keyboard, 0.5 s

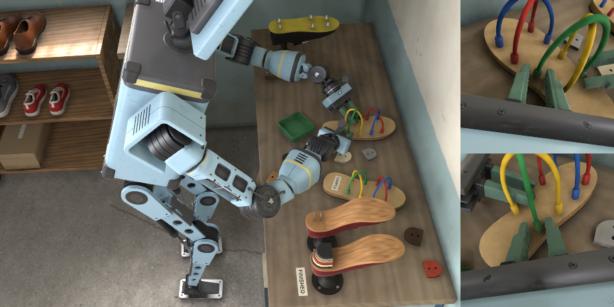R 318 1406 1269, 55 45 70, 79 -1 -62, 23. L 360 1406 1340, 58 50 -65, -74 0 -67, 23. Base. Camera 1440, -5 76 65, 100 7 0

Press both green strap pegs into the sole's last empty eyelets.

R> a22 r87 s28 L> a31 r80 w34
